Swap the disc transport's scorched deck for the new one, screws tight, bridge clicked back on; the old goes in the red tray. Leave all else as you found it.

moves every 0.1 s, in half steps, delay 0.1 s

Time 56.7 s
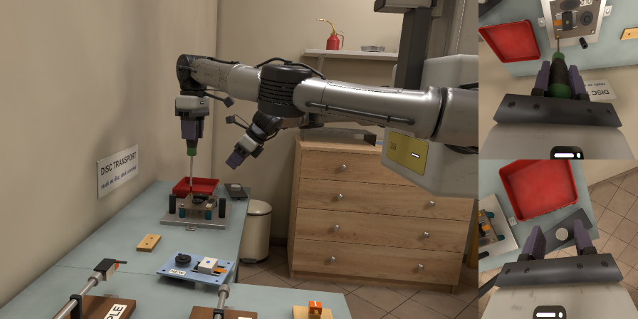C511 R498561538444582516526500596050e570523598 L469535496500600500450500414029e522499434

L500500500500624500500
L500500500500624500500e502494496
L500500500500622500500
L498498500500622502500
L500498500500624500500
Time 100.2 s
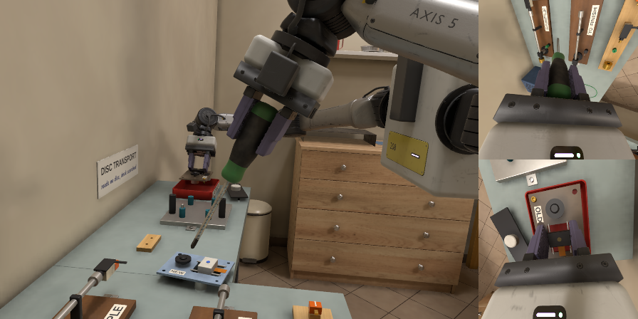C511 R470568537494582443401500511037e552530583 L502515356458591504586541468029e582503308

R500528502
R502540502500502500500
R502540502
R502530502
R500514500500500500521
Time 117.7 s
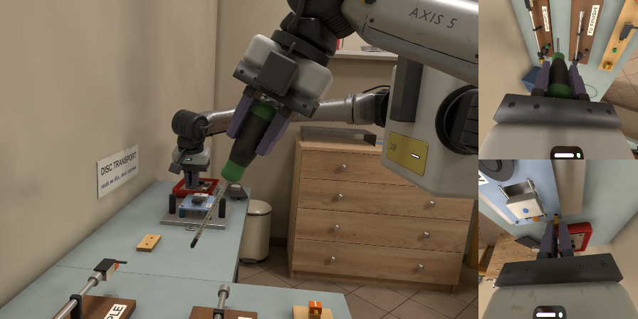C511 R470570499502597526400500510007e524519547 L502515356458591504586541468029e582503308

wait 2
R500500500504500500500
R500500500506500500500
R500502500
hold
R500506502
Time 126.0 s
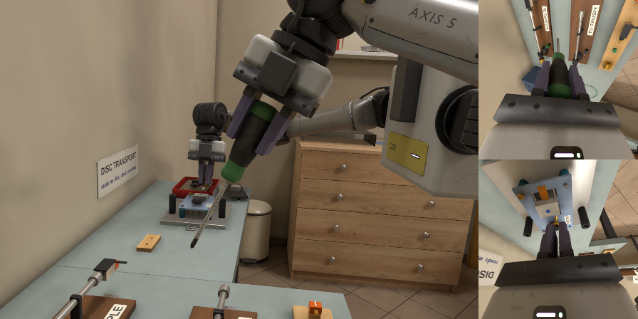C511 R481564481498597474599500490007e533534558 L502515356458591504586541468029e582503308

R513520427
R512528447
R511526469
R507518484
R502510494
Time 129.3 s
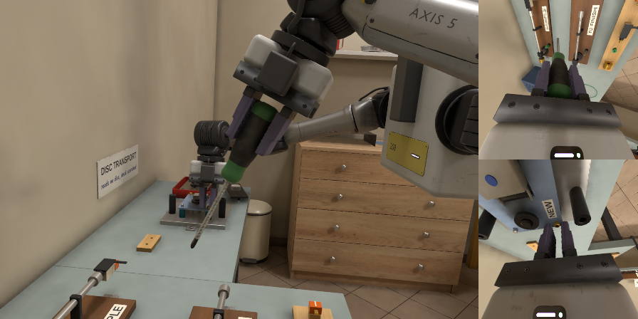C511 R484574465498597475600500491013e529540545 L502515356458591504586541468029e582503308

R500488500
R500486500
R500484500 L500500502
R500478500502494504500 L499500514500500498500
R498468502504486510500 L493502530502498496500
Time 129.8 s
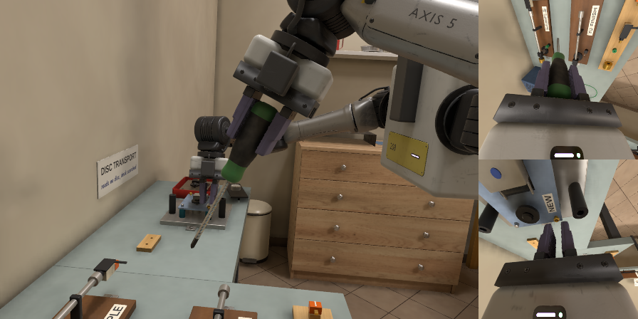C511 R484571465498597475600500491013e528539545 L502515356458591504586541469029e582503308

R501454514509474518500 L487504559502498494500
R503444532513466523500e497452530 L484508583502496492500
R511452560519458527500 L483510603502494490500
R518468583523454527537 L481510611501494488500
R525484601525452527500 L479510615501494486500
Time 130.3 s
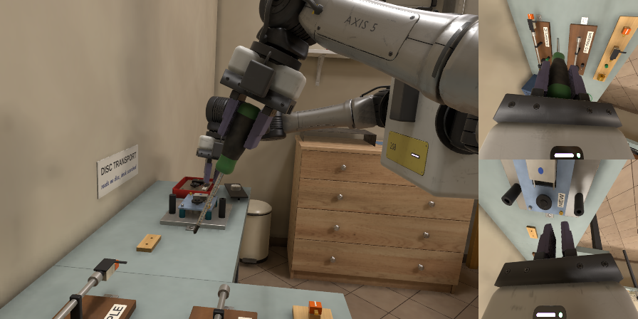C511 R485559474485598485596518521013e528529551 L499517376465593504589535472029e567502314

R527490609525452527500 L479508615501494488500
R527494613527452525500 L479508613501494488500e407484576
R527494613531452523500 L479510613501496488500e414484582
R527494613533454521500 L479510613501494488500e418490588
R527496613535454520500 L479508613501494488500e424490594
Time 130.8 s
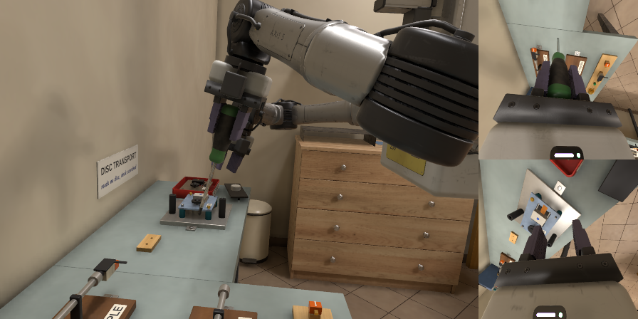C511 R492557503466594498571527565050e541523575 L493520406476597503594524477029e541499332

R525506611537454518500 L479508613499494488500
R521518605537456516500 L481508613499494488500
R512532596537460516500 L481510613501494488500
R508540584535466514500e568496545 L479512613501494488500
R505534560526474509500 L483514611499494488500
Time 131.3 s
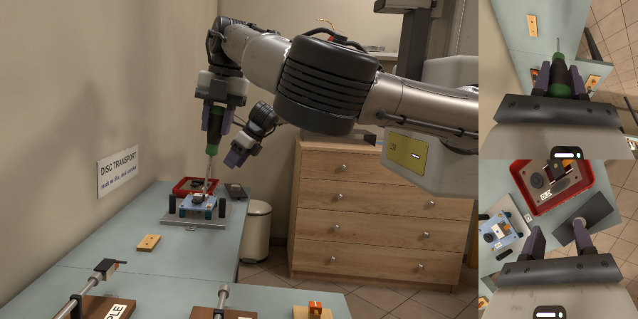C511 R498561531449585512536509593050e562519594 L488522436488599502598513483029e523497359

R502520538516484505500 L485518611500494490500
R501510516 L489524607500494490500e477502601
R500504504502498500500 L492528598500496490500
L495530576502496492500
L496532552502496494500
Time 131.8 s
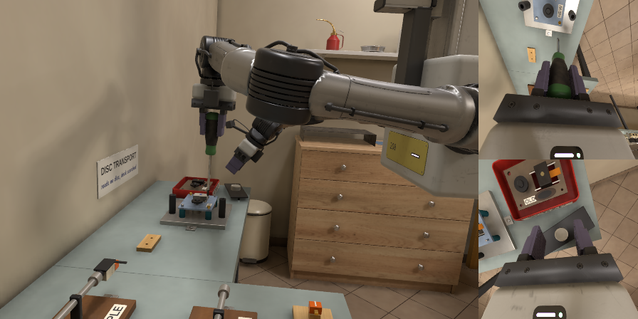C511 R498565538445582515526500597050e569519598 L485528464498600501599502488029e515498387

L497526526
L498516508
L500508500
L500502500
hold
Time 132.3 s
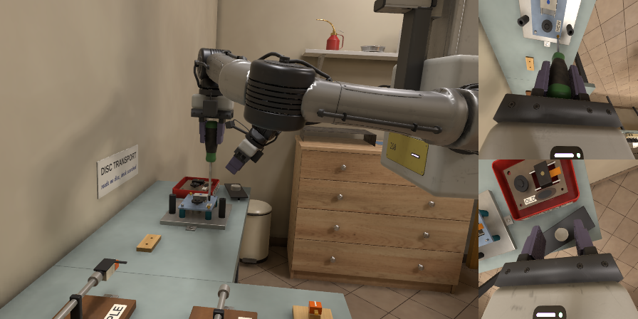C511 R498565537445582515526500597050e569519598 L484533469500600501599500489029e515501394

hold
hold
L498504498498536500500
L498508498498570500500
L500512500500586500500
L500510500500580500500e500500500
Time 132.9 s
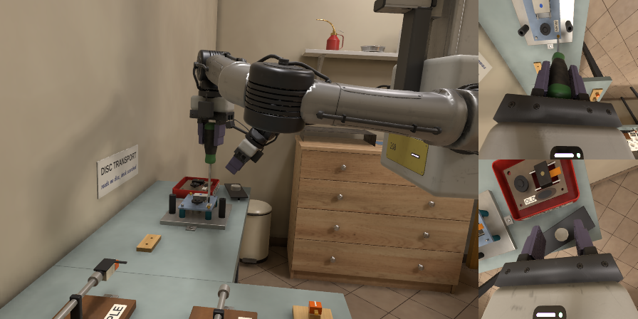C511 R498565538445582515526500597050e569519598 L484534469500600501591500458029e514502394

L500512500500552500500
L498510500
L500508500
L500506500500506500500
L500504500500546500500
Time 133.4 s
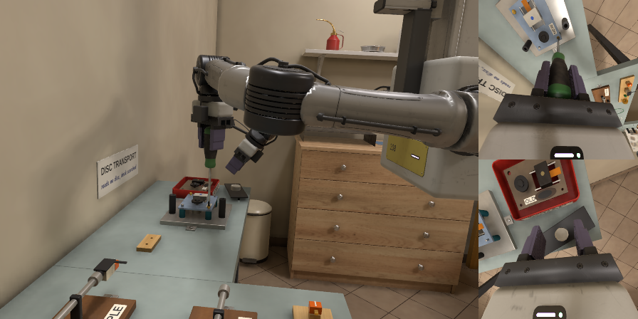C511 R498565537445582515526500597050e569519598 L484537469500600501573500432029e514503394

L500504500500588500500
L500504500500610502500
L500504500500614502500e498500504
L498504500500614500500
L498504500500614500500
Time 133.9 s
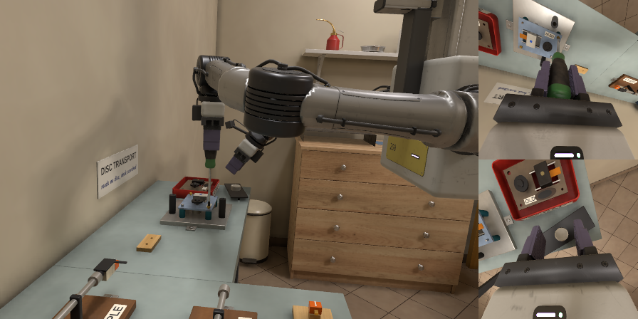C511 R498565537445582515526500597050e569519598 L484537469501600500499500400029e514504394

L498504500500614502500
L500504500500614502500e500498500
L500504500500614502500
L498504500500616500500
L498504502500614500500
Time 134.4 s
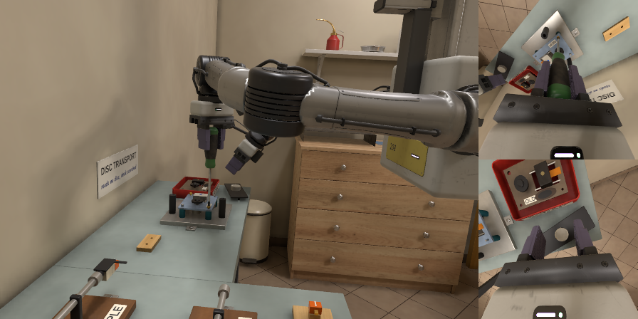C511 R498565537445582515526500597050e569519598 L484537469501600499414500450029e514504395

L500504502502614502500e500496498
L500504500502614502500
L500504500502614500500
L500504502502614500500
L500504502500614502500
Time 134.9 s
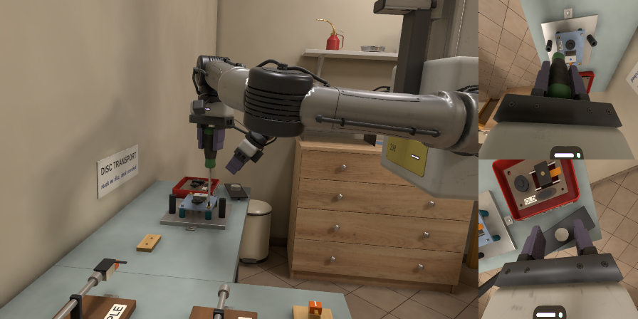C511 R498565537445582515526500597050e569519598 L484537469500600499413501548029e514504395

L502504502502616500500e500498498
L500504500502616500500
L500504500502614500500
L502504500502614500500
L502504500500614500500e500502498
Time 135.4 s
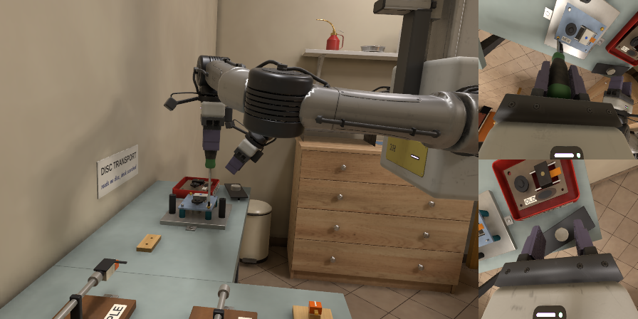C511 R498565537445582515526500597050e569519598 L484537469500600500498500600029e514504395

L500504500500614500500
L500504500500614500500
L500504500502606500500e500502496
L500504500500568500500
L500504500500526500500
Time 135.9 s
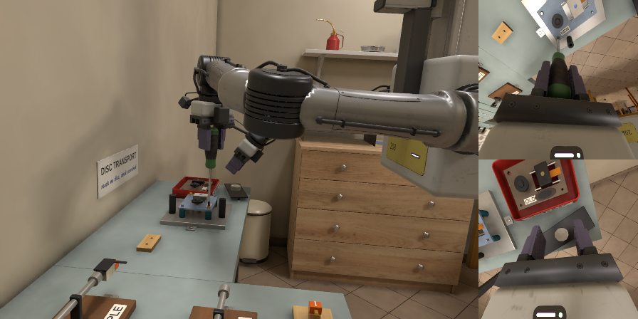C511 R498565537445582515526500597050e569519598 L484537469500600500582500557029e514504394

L500504500500504500500
hold
hold
L500498500500492500500
L500492500500480500500
L500490500500442500500
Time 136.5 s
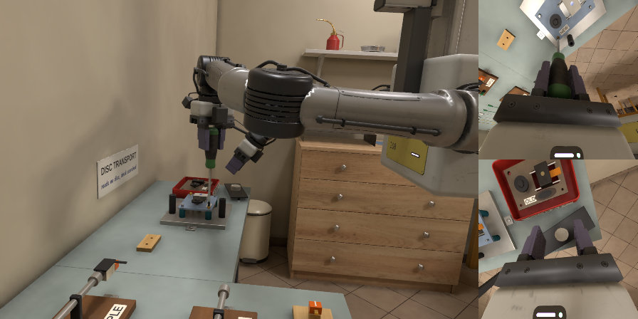C511 R498565537445582515526500597050e569519598 L484537469500600500584500554029e514504394

L500494500500402500500
L500498500500380500500e500494500
L500500502500378500500
L500500500500378500500
L500502500500378500500e500496502
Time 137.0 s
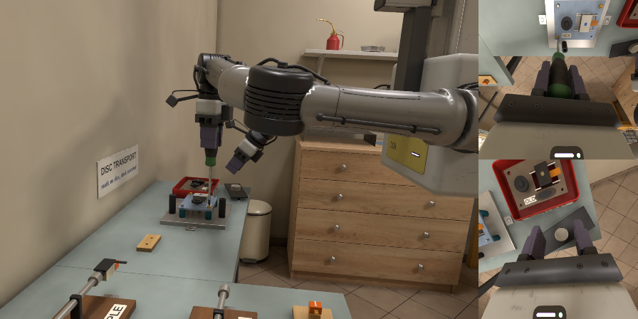C511 R498565538445582515526500597050e569519598 L484536469500600500516500599029e514503394

L500498500500378500500
L500498500500376500500
L500498500500376500500
L498500500498378500500
L498500500500378500500e500492500
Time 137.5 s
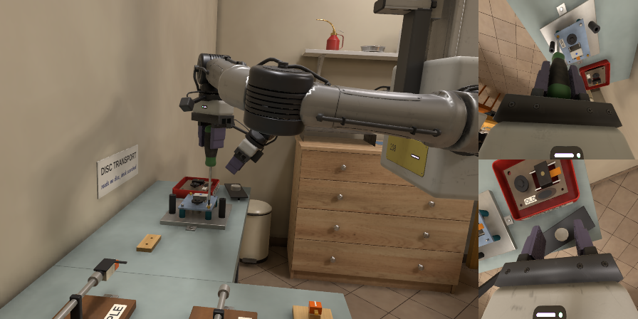C511 R498565537445582515526500597050e569519598 L484536469500600500418500558029e514503395

L500500500500378500500
R500500500 L500500498500376500500
L500500500500376500500
L500498500500376500500e500500500
L500500500500378500500
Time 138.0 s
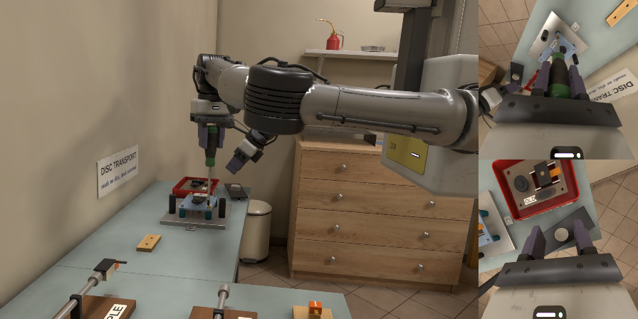C511 R498565538445582515526500597050e569519598 L484536469500600499412500452029e514503395

L500500498500378500500e500498498
L500500500500378500500
L500498500500376500500e500496500
L500500500500380500500
L500502500500394500500e502496494
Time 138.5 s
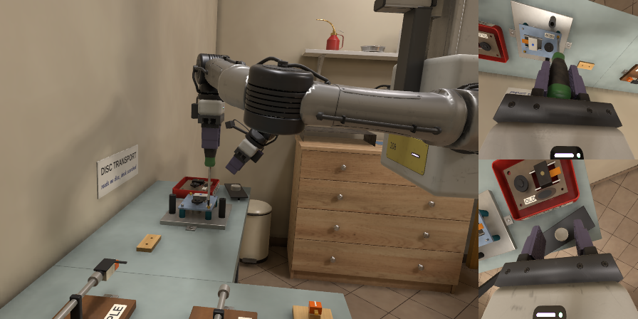C511 R498565538445582515526500597050e569519598 L484536469501600500505500400029e514502395

L500504500500414500500
L500506500500448500500
L500508500500488500500
L500506500500546500500
L500504500500594502500
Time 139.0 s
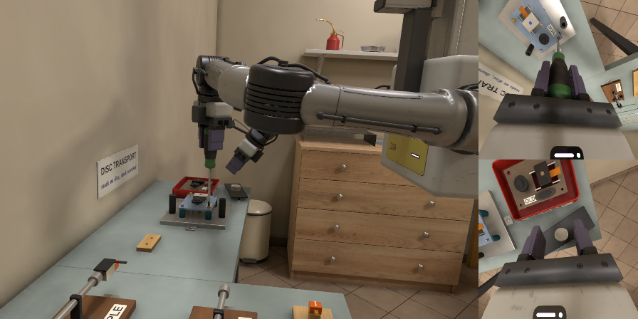C511 R498565538445582515526500597050e569519598 L484537469501600500562500421029e514503394

L500504500500616502500e500498500
L500504500500622500500
L498504500500622500500
L500504500500624500500
L500504500500622502500e500502498
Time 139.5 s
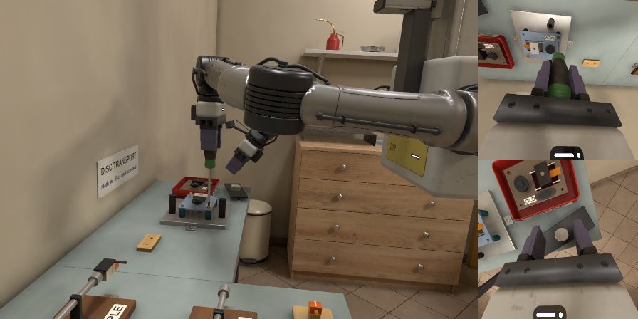C511 R498565538445582515526500597050e569519598 L484537469501600500470500405029e514503395

L500504500500622502500
L498504500500622500500
L498504500500624500500e500504500
L500504500500622500500
L500504500502622502500e500498496
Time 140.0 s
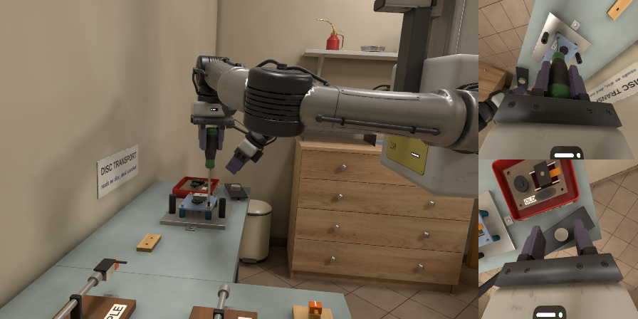C511 R498565538445582515526500597050e569519598 L484537469501600499401500484029e514503395

L500504500500622502500
L500504502500622500500
L500504502500622500500
L500504500500622500500
L502506500502622500500e500498498
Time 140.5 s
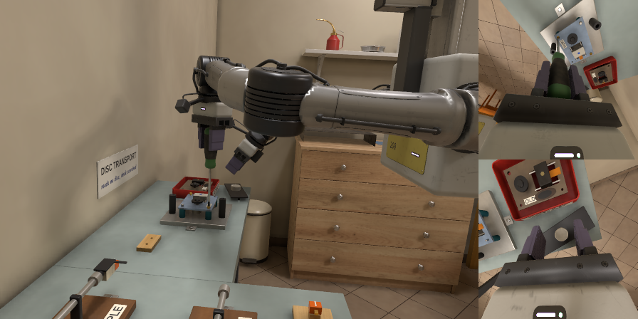C511 R498565538445582515526500597050e569519598 L484537469500600499441501581029e514504395

L502506500502620500500
L502506500502622500500
L502506500500622500500
L500506500500622500500e500502498
L500506500500612500500
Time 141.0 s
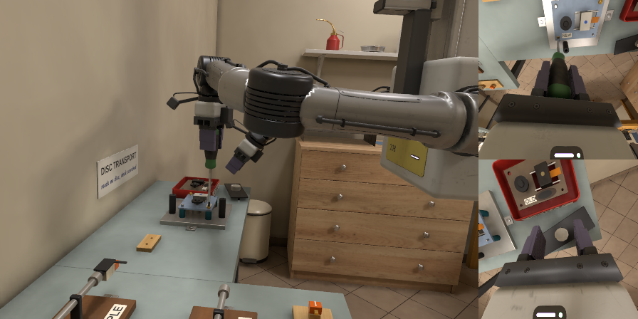C511 R498565538445582515526500597050e569519598 L484537469499600500545500589029e514504394

L500506500502572500500
L500506500500530500500
hold
hold
L500498500500494500500
